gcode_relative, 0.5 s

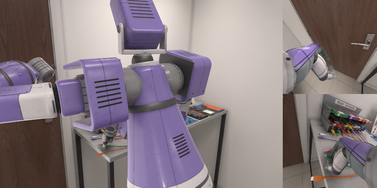R 415 -56 854, 14 19 -97, 76 -65 -2, 1, tips 18 34 106, 18 58 107, 7 44 65, -10 42 57. L 420 262 1132, 24 -25 -94, -71 -71 0, 12, tips 18 -28 106, 18 -66 108, 6 -44 74, -10 -40 66. Base. Camera -469 435 1428, 74 -62 -27, -64 -77 1

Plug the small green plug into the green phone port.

T1 G91 G1 X-14.9 Y10.4 Z19.9 A-0.2 B0.0 C18.2 S0.0
T1 M100 (thumb) -0.5 -4.9 2.3
T1 M100 (index) -0.2 3.8 2.6
T1 M100 (middle) 0.0 0.8 0.9
T1 M100 (ring) 0.0 1.5 -1.0
T2 G91 G1 X0.0 Y0.0 Z0.0 A0.0 B0.0 C0.0 S12.5
